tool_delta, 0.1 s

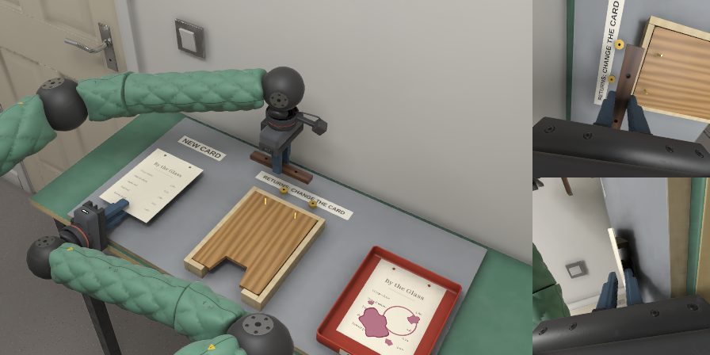R -326 978 910, 54 17 82, -10 99 -14, 13. L 36 896 970, 0 100 0, -54 0 -84, 21. Base. Camera 1026, 0 69 72, 100 0 0

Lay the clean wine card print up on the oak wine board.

R499495499508500500500 L500500500500500500480 B500500500
